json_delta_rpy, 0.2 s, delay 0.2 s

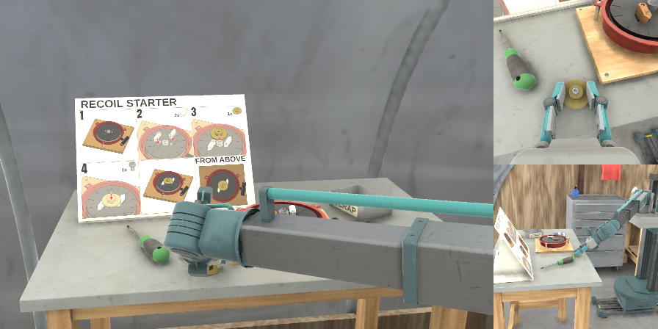R 735 646 881, 77 -15 -62, -19 -98 0, 38. Camera -147 705 1341, 95 -14 -29, -15 -99 1

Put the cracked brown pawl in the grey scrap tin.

{"arm": {"position": {"x": 0.6, "y": -0.9, "z": 34.4}}}
